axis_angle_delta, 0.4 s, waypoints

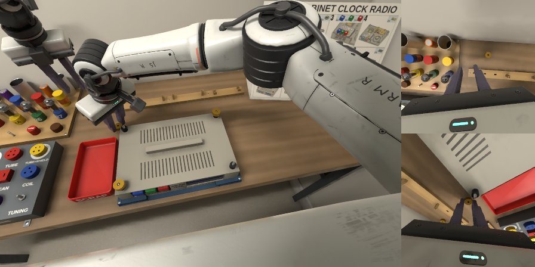R 515 189 38, 23 25 -94, -73 68 0, 24. L 645 311 97, 16 5 -99, 23 -97 -1, 34. Base. Head -10 55. Camera 141 -12 464, 56 -10 -82, -17 -99 0

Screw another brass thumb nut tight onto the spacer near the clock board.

right position: -2.0 -3.1 7.9; rotation: -0.20 0.09 0.98 5.8; gripper: 0.0
left position: 0.0 0.0 0.0
